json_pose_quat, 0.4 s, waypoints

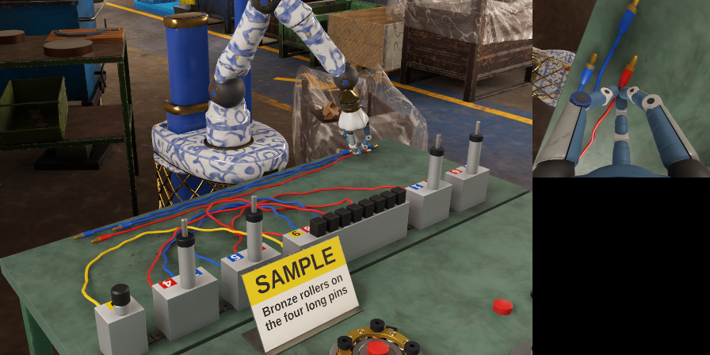R 355 287 34, 1 26 -97, 100 -2 1, 1, tips 0 -13 147, 5 1 148, -5 3 148. Base. Camera 1649 -1074 764, -72 56 -40, 61 79 -1
{"arm": {"position": [0.355, 0.287, 0.034], "rotation": [0.090, -0.709, -0.693, -0.097], "gripper": 0.001, "thumb": [0.000, -0.013, 0.147], "index": [0.005, 0.001, 0.148], "middle": [-0.005, 0.003, 0.148]}, "base": [0.000, 0.000, 0.000]}

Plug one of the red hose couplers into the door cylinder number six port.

{"arm": {"position": [0.364, 0.286, 0.062], "rotation": [0.090, -0.708, -0.693, -0.097], "gripper": 0.028, "thumb": [0.000, 0.010, 0.133], "index": [-0.025, -0.014, 0.123], "middle": [0.023, -0.014, 0.123]}}
